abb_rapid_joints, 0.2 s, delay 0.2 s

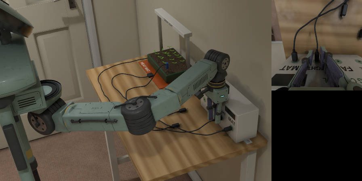R joints 49 101 -87 73 -80 96 -156, 824 -124 884, 0 0 -100, -1 100 0, 21. Torso joints 595. Camera 208 -1187 1811, 24 81 -54, 94 -34 -9
MoveAbsJ [48.7,101.0,-86.7,72.7,-80.5,96.3,-155.9], vmax, fine, tool0;
g_MoveTo 20.9;
Set_torso [594.7];

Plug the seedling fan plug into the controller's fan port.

MoveAbsJ [48.8,101.2,-86.6,73.0,-80.3,96.5,-155.6], vmax, fine, tool0;
g_MoveTo 31.9;
